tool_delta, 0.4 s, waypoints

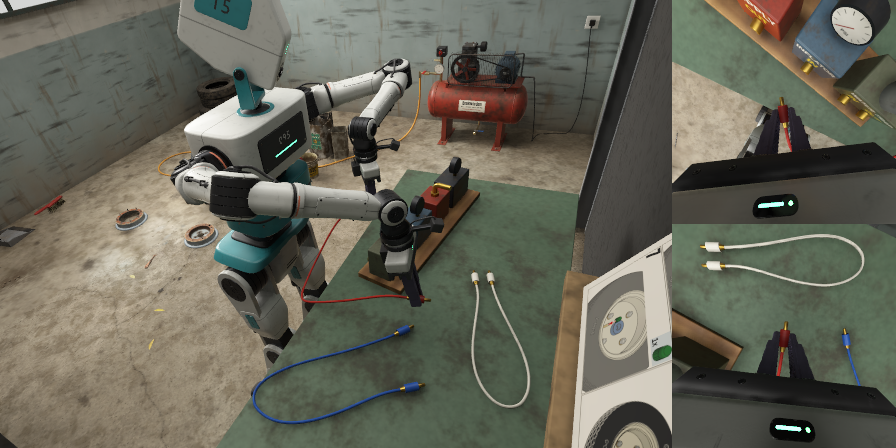R 105 745 679, 21 98 -5, -26 0 -97, 16. L 30 749 1074, 5 100 1, 15 0 -99, 16. Base. Camera 853, -7 60 80, 99 11 0

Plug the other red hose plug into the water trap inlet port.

R429415454494499528484 L545443518498502550484 B500500500
